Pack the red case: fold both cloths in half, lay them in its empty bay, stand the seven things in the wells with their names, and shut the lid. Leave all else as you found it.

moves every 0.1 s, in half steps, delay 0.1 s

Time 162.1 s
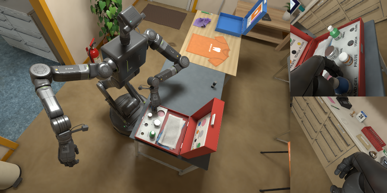C559 R418723291501600500512500401024t515527624i521567625m504566625r488567622l472569609e372668381 L527782397503600499481501598041t514483624i524428625m506427626r490457557l478458551e583735472

L504430502t500504500i500492500r500502507l501502506
L511428504l500501503e516460487
L533440512501496502500t501500500r500499503
L562456522501490502500r500500502l500500502
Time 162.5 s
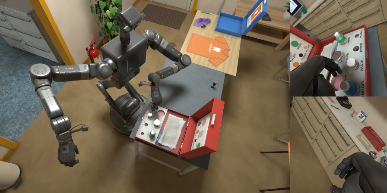C559 R418723291501600500512500401024t515527624i521567625m504566625r488567622l472569609e372667381 L529769398503600499480501598052t514487624i524420625m506420626r490459563l478460556e586728471

L591468532501484502500m501500500r500500502
L608472538500482500500
L617474542500482500500r500501501l500500502e533458597
L619476542500480500500r500501501
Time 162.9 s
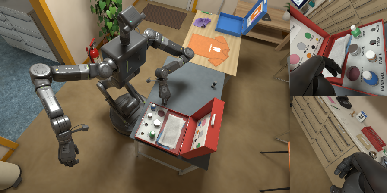C559 R419723291501600500512500401024t515527624i521567625m504566625r488567622l472569609e372667381 L548764405503600500470501595052t515487624i524420625m507420626r490459565l478460558e592722487

L619476542500480500500
L618478543500480500500l501501501
L619480548500482500500
L617484549500482500500
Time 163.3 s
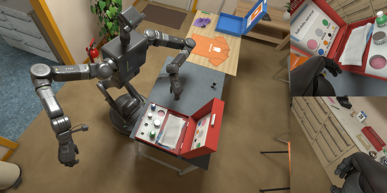C559 R418723291501600500512500401024t515527624i521567625m504566625r488567622l472569609e372668381 L570759413503600500458501591052t515487624i524420625m507420626r490460566l479461560e595715506

L617486549498482501500e492466582
L617488549498482501500
L617490549501482502500
L617492552501484502500
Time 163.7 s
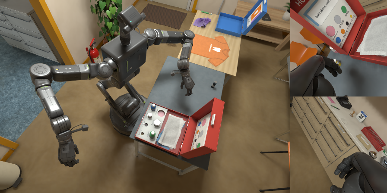C559 R418723291501600500512500401024t515527624i521567625m504566625r488567622l472569609e372668381 L592757422502600500447501585052t515487624i524420625m507420626r490460566l479461560e593710521

L617494555500484500500
L616498557500484500500
L614502557500482500500
L614506557500482500500
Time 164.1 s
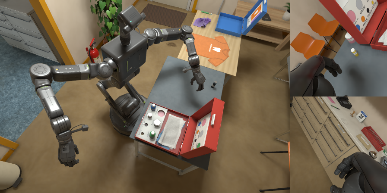C559 R418723291501600500512500401024t515527624i521567625m504566625r488567622l472569609e372668381 L614756432501600501438500579052t515487624i524420625m507420626r490460566l479461560e590707530

L613510560500482500500
L610514560500484500500e492490519
L610518560498482501500
L610522560500480500500
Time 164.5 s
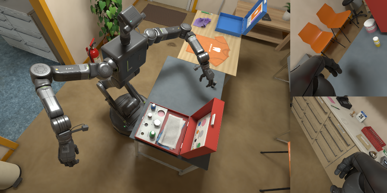C559 R418723291501600500512500401024t515527624i521567625m504566625r488567622l472569609e372668381 L635759444501600500430500571052t515487624i524420625m507420626r490460566l479461560e588706533

L608532559500478500500
L606538558500478500500
L600542553500476500500
L591542545500476500500
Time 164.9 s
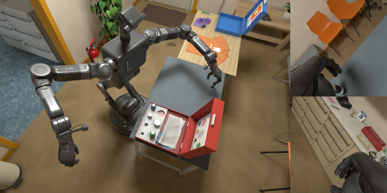C559 R419723291501600500512500401024t515527624i521567625m504566625r488567622l472569609e372668381 L655765455500600500420500560052t515487624i524420625m507420626r490460566l479461560e589708531

L574540537500478500500
L557534529499484498500
L532520518499490498500
hold
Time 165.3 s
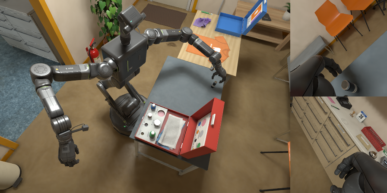C559 R419723291500600500512500401024t515527624i521567625m504566625r488567622l472569609e372668381 L667772461500600500414500551052t515487624i524420625m507420626r490460566l479461560e591711527

hold
hold
hold
hold
hold
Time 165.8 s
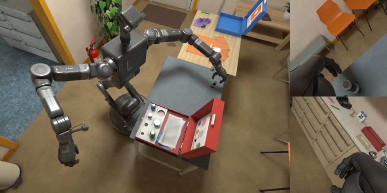C559 R419723291501600500512500401024t515527624i521567625m504566625r488567622l472569609e372668381 L667772461500600500414500550052t515487624i524420625m507420626r490460566l479461560e591711527

L502500499
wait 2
L499516496t500495500i500505500m500506499
L497530493e504502492
L497544493t500495500i500505500m500505500e504510486
L499542496t500496500i500505500m500505500
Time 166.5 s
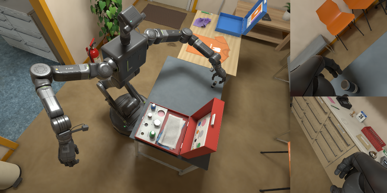C559 R419723291501600500512500401024t515527624i521567625m504566625r488567622l472569609e372668381 L666776460500600500414500550044t515483624i524424625m507425625r490460566l479461560e591712525

L500540500t500496500i500505500m500505500
L501530502t500496500i500505500m500505500
L503518500t500496500i500505500m500505500
Lt500496500i500505500m500505500
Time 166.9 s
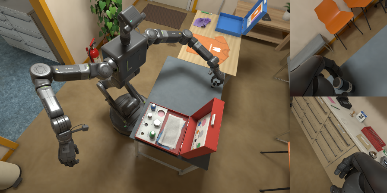C559 R419723291501600500512500401024t515527624i521567625m504566625r488567622l472569609e372668381 L666783460500600500414500550033t515479624i524430625m507431625r490460566l479461560e591715524

Lt500495500i500505500m500505500
L500498500t500495500i500505500m500505500
Lt500495500i500505500m500505500
Lt500495500i500505500m500505500
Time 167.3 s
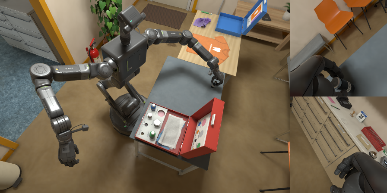C559 R419723291501600500512500401024t515527624i521567625m504566625r488567622l472569609e372667381 L667783459500600500414500550022t516474625i524437626m507436625r490460566l479461560e591715524

Lt500498500i500501500m500501500
Lt500491498i499503499m499503498r500500499l500500499
Lt501485496i499506498m499506497r500500497l500500497
Lt501481494i499508497m499508496l501500497
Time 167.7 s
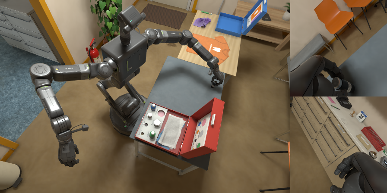C559 R419723291501600500512500401024t515527624i521567625m504566625r488567622l472569609e372667381 L666783459500600500414500550020t515473625i524438626m506438625r490460565l479461559e591715524

Lr500500497
Lt502482495i498510497m500509497r500500497l501499497
Lt502483495
L500494500r500500497l500500498
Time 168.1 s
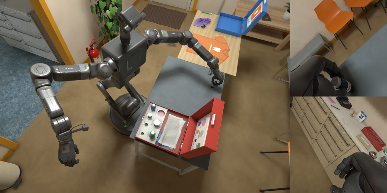C559 R419723291501600500512500401024t515527624i521567625m504566625r488567622l472569609e372667381 L667783459500600500414500550018t515471624i524438626m506438625r490460561l479461556e591715524

L497470497r500500497l500500498
L492442494500502500500
L472418479500508500500
L448412465500512500500m500509496r500499498l500499498
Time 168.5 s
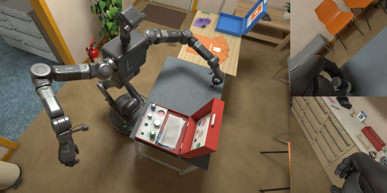C559 R419723291500600500512500401024t515527624i521567625m504566625r488567622l472569609e372667381 L665777459500600500414500551018t515471624i524438626m506438625r491460559l479460553e591711526

L427418451500516500500
L415430446501518502500
L408440438501520502500r499498499l500499499e499478511
L405448438501520502500e501482504
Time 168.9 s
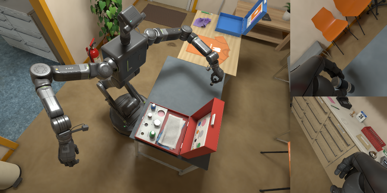C559 R418723291501600500512500401024t515527624i521567625m504566625r488567622l472569609e372668381 L651762450500600500420500560018t515471624i524438626m506438625r491459557l479459551e590707530

L404456436500518500500e503486497
L403462437498518501500
L401468436500518503500
L397470434500518503500
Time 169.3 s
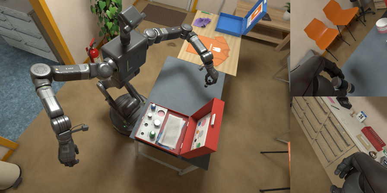C559 R418723291501600500512500401024t515527624i521567625m504566625r488567622l472569609e372668381 L632753438501600500428501569018t515471624i524438626m506438625r490458556l478459551e590705529

L397474434501516502500
L397478434500516500500
L396484435500516500500e516500453
L396488435500516500500
